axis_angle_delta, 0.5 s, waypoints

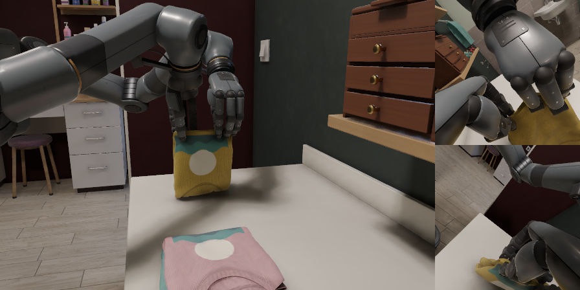R 517 75 159, 7 -4 -100, -32 95 -6, 2, tips 15 36 124, 24 54 126, 6 56 125, -13 48 121. L 600 107 159, 0 -14 -99, -42 90 -13, 1, tips 17 -36 123, 24 -53 126, 6 -53 126, -13 -47 121. Base. Camera 706 -634 310, -15 96 -24, 99 15 -1

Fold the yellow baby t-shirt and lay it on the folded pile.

right position: 0.2 -2.0 3.2; rotation: -0.94 -0.32 -0.12 3.3; gripper: 0.0; thumb: 0.8 4.4 -2.4; index: -0.2 -2.6 -1.3; middle: 0.0 -1.4 -0.7; ring: 0.1 -0.6 -0.3
left position: 0.3 -2.1 3.3; rotation: -0.92 -0.37 0.14 3.9; gripper: 0.0; thumb: 0.6 -4.1 -2.2; index: -0.2 2.9 -1.5; middle: 0.0 1.6 -0.9; ring: 0.0 0.0 0.0
